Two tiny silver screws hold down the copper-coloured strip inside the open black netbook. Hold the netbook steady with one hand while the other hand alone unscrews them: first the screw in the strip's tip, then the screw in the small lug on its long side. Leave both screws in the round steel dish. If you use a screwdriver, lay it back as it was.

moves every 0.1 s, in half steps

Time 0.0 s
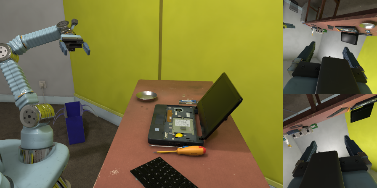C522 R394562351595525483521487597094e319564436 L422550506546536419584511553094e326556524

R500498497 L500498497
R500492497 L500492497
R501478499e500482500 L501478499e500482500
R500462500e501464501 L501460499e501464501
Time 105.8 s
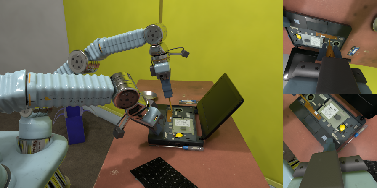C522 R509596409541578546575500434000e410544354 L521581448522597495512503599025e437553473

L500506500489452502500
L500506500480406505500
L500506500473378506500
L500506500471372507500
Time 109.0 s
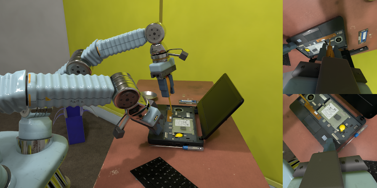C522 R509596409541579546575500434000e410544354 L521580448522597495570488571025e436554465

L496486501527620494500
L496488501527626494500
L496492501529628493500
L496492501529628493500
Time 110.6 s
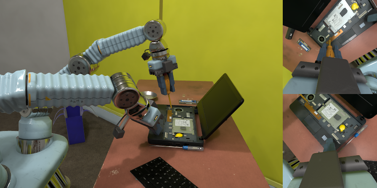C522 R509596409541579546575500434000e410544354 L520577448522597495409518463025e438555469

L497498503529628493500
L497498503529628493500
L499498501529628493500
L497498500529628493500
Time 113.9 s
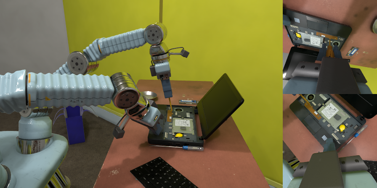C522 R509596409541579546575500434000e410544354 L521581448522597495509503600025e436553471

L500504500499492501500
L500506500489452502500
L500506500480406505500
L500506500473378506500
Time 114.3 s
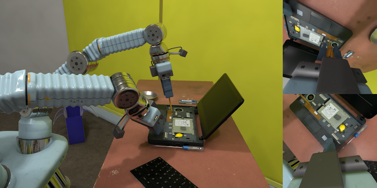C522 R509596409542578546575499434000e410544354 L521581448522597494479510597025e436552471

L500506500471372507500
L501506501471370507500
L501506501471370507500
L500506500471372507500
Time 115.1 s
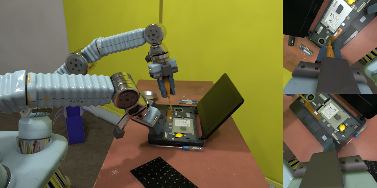C522 R509596409541578546575499434000e410544354 L521581448522597494411518458025e435552469

L500506500471370507500
L500506500471370507500
L501506501471370507500
L501506501471370507500
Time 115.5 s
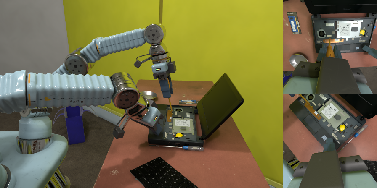C522 R509596409541578546575499434000e410544354 L521581448522597494466502406025e435552468

L501506501471370507500
L501506501471368507500e502508485
L501506501471370507500
L500506500471370507500
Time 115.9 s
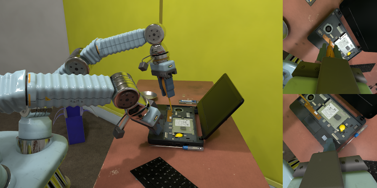C522 R509596409541578546575500434000e410544354 L521581448522597494550484415025e435552466

L501506501471370507500
L501506501471370507500
L501506501473370509500
L501506501473370509500
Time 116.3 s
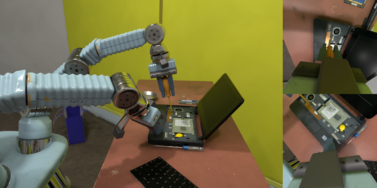C522 R509596409541578546575500434000e410544354 L521581448522597494597477488025e435553465

L501506501471370507500
L500506500471370507500
L500506500474378507500
L500506500483418505500
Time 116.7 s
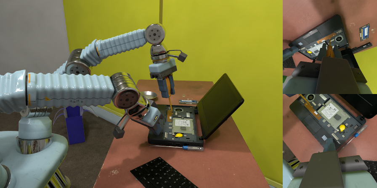C522 R509596409541578546575500434000e410544354 L521581448522597494564490576025e435554464

hold
L499498501499490501500
L497492503501506501500
L497488503511546498500
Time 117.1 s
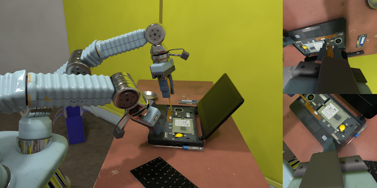C522 R509596409541578546575500434000e410544354 L521580448522597495551493586025e436554464

L494486503521592494500
L494488500527620494500
L496490501527626494500
L497492503529628493500
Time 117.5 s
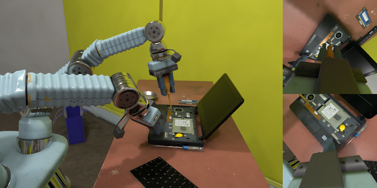C522 R509596409541579546575500434000e410544354 L521578448522598495594481528025e437555466

L496492501529628493500
L497494500529628493500
L499496501529628493500
L497496503529628493500
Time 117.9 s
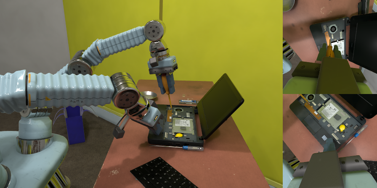C522 R509596409541579546575500434000e410544354 L520578448522597495579479442025e437554467

L496496501529626493500
L499498501530628494500e504510499
L499500501530626494500
L497500500529628493500
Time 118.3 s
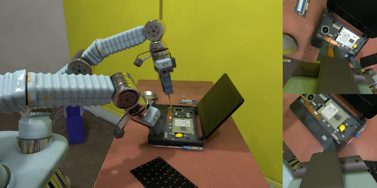C522 R509596409541579546575500434000e410543354 L521578448522597495506494400025e437554467

L497496500529628493500
L499496501529628493500
L499498501529626493500
L496498501529628493500
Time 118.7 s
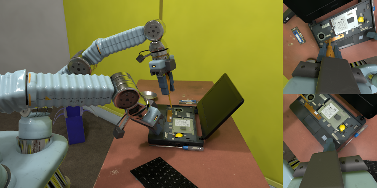C522 R509596409541579546575500434000e410543354 L521578448522597495428513432025e437554468

L496498501529628493500
L499498501529626493500
L499498501529628493500
L499498501529628493500
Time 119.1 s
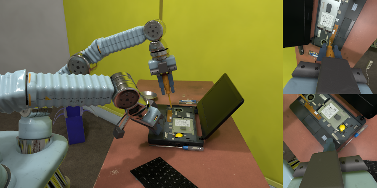C522 R509596409541579546575500434000e410543354 L520578448522597494404523514025e437554469

L499498501529628493500
L499500501529626493500
L499500501529626493500
L499500501529628493500
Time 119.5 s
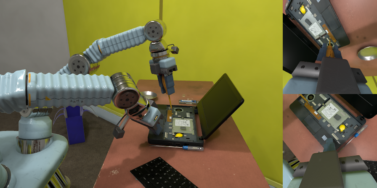C522 R509596409541579546575500434000e410543354 L520578448521598495451516586025e438554470

L499502501526620493500e502504496
L499500501517580495500
L497498500509534498500
hold
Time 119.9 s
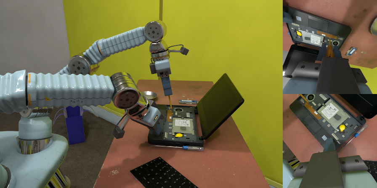C522 R509596409541579546575500434000e410544354 L521578448522598495506504600025e438555469

hold
L499498501
hold
hold
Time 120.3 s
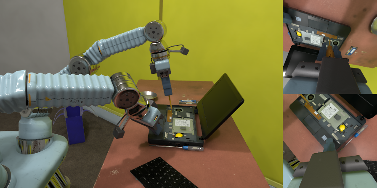C522 R509596409541579546575500434000e410544354 L521578448522598495506504600025e438555469

hold
L497500500
L497504500
L497506500
L499504501
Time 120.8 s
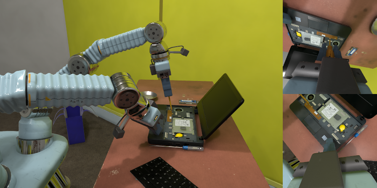C522 R509596409541579546575500434000e410544354 L521580448521598495506504600025e437554469

hold
hold
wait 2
L497500500
L499502501
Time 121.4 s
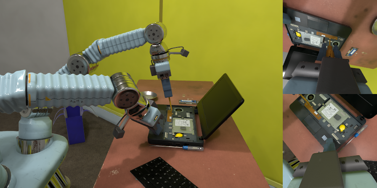C522 R509596409541579546575500434000e410544354 L521580448521598495506504600025e437553469

L499504501
hold
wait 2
L499502501
L500504500497492500500
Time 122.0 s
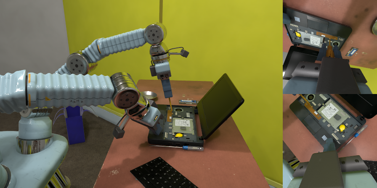C522 R509596409541578546575500434000e410544354 L521581448522597495506504600025e436553469

L500504500489452502500
L500506500479406506500
L500506500473378509500
L500506500471370507500
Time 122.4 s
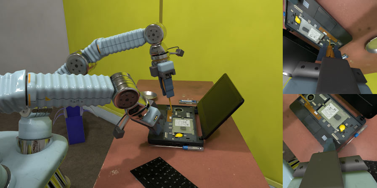C522 R509596409542578546575499434000e410544354 L521581448522597494456515589025e436553469

L500506500471370507500
L500506500471372507500
L500506500470372509500
L500506500471372507500
